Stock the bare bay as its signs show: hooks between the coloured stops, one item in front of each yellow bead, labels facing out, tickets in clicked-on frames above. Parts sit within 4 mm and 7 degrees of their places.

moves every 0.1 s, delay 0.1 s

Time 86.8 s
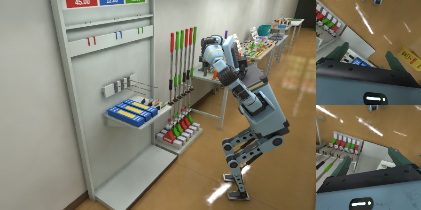C528 R606655716500600500491500400110e658621769 L584642642500600500492500400110e607624579

hold
R500498500 L500498500
R501494500e502494499 L501494500e501495500
R501489500e504487498 L501489500e502489500
R501484500e504482498 L501484500e503483500
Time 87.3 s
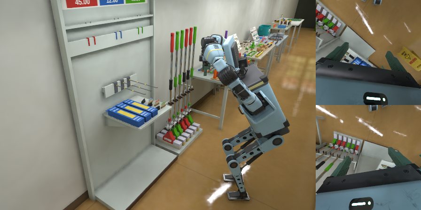C528 R607653716500600500491500400110e659620769 L584640642500600500492500400110e607623580

R500479500e504479498 L501479500e504479501
R500475500500500501500e504477497 L501475500500500501500e505477502
R500473500e504476496 L500473500e506477504
R501476500e504477496 L500476500e505478503
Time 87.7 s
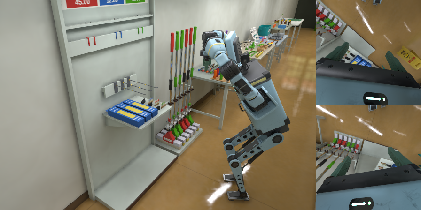C528 R607643716499600499491499400110e661611768 L584630642499600500492500400110e609614580

R501479500e503478497 L500479500e504479502
R500480500e503478498 L500479500e504479501
R500478500e503477497 L501478500e504478501
R501478500e504477497 L501478500e504478501
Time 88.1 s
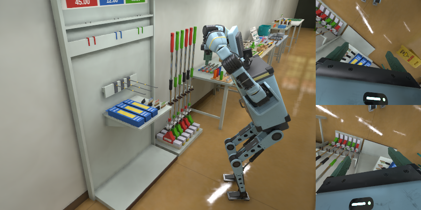C528 R607633716499600500491500400110e662601766 L585620642499600500492500400110e612605581

R501477500500500501500e504476497 L501477500500500501500e505478502
R500478499e504476497 L501478500e504479501
R500479499e504476497 L501479500e504479501
R500478500e505475497 L500478500e505478502
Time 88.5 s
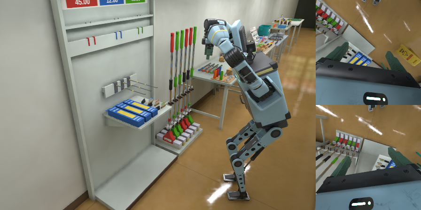C528 R608624716499600500491499400110e664591765 L585610642498600500492500400110e614595582

R501478500e506475497 L501478500e506478502
R501479500e506475497 L501479500e506479502
R501480500e506475496 L501480500e505480502
R501480500e507474496 L501479500e507479502
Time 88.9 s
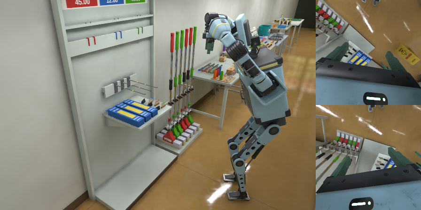C528 R608614716499600500491499400110e666580764 L586600642498600500492500400110e616585583

R500480500e507474495 L500479500e508479503
R499478500e507473493 L499479500e510479505
R499480500e507474492 L499481501e512479507
R498487500e506477491 L497487501e513482507
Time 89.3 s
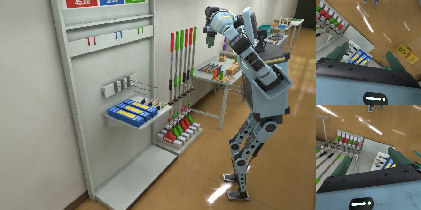C528 R608604716498600500491499400110e669568761 L586591642498600501492500400110e620576585

R497493500500500499500e504483492 L496494501500500499500e511487507
R496498501e499492495 L495500500e505495506
R496502500500500499500 L495503500500500499500e499501504
Le499501500
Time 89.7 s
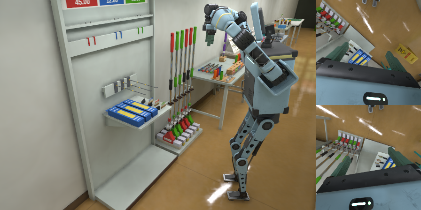C528 R607602716500600500491500400110e671561758 L585588642499600500492500400110e624570588

R500499500
hold
L503495500
R502498500500500500500
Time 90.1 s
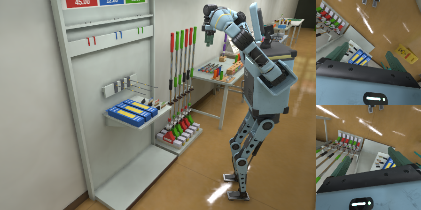C528 R606603716500600500491500400110e670562758 L584589642500600500492500400110e624571588

R500499500 L500501501501500500500
L499501503502500500500
L499502506503501499500
L500503509505501499500
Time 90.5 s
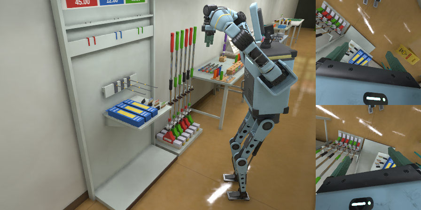C528 R606603716501600500491500400110e670562758 L583590643500600502492502400110e624571588

L500504511507501500500e499501495
L500505513509501499500e499501494
L500506516510501498500e498503495
L499507518512501498500e496505493
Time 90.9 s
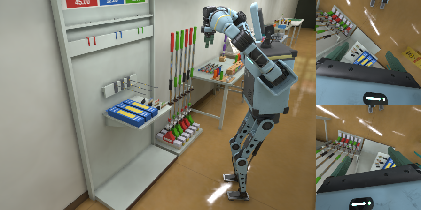C528 R607602716500600500491500400110e670561758 L583592649502599514490514401110e623572586

L500506520514501498500e495505491
L501505522515500497500e495507490
L502504524516499496500e494508491
L503501525518499496500e495507489
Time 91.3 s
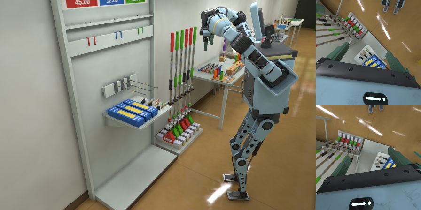C528 R606602716501600500491500400110e670561758 L583595658506594534491534406110e621575583

L503500525519498495500e495508488
L503498526520497493500e495509488
L503495525521496492500e494510488
L502494524521495491500e493512487
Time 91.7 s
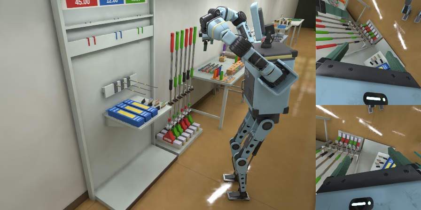C528 R606602716501600500491500400110e670561758 L584595669512580559498560420110e619578578

L501489523522494490500e495511486
L499488520522492489500e494513486
L497484517523491488500e495513485
L494484514523490486500e496513485
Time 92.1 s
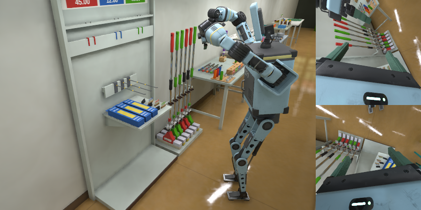C528 R606602716500600500491500400110e670561758 L584590679514554583516582445110e616584573

L489485510522488485500e496514485
L485484506521486484500e496515484
L482485502520485483500e497515484
L478489497520484481500e497516484
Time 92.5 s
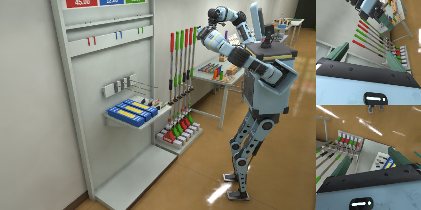C528 R606602716501600500491500400110e670561758 L579584683506521598544587478110e614589566

L474491492519483481500e499515484
L470497488517482480500e499516485
L468502484516481480500e499515485
L467509480514480479500
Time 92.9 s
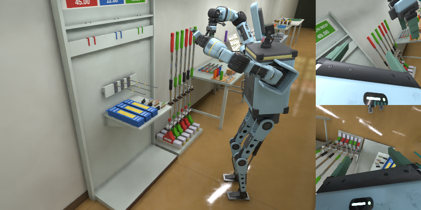C528 R607602716500600500491500400110e670561758 L569581679485498599566574511110e613596559

L466516476512480479500
L468519473511480479500
L470528470509479478500e502515486
L473533468507479478500
